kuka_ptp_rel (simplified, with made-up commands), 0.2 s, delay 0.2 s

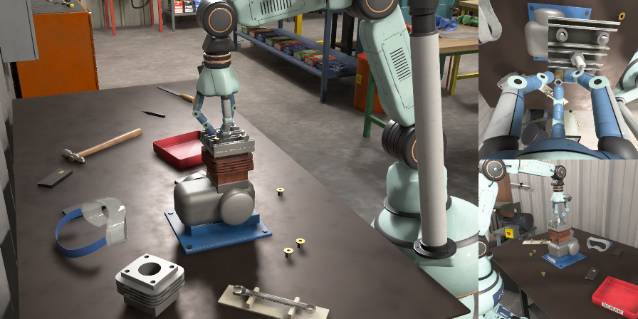R joints -35 7 86 -6 79 -159, 377 247 267, 0 -1 -100, -96 -27 1, 17, tips 0 -16 145, 15 9 145, -14 8 145. Torso joints 207. Base. Camera -63 1305 711, 32 -85 -41, -94 -35 0

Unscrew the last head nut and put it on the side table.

PTP_REL {A1 -0.08, A2 -0.04, A3 -0.03, A4 -0.04, A5 0.13, A6 25.19}
GRIP(22.0)
SET_thumb({thumb_x 0.0, thumb_y -2.1, thumb_z 1.0})
SET_middle({middle_x -1.2, middle_y 0.1, middle_z 0.1})
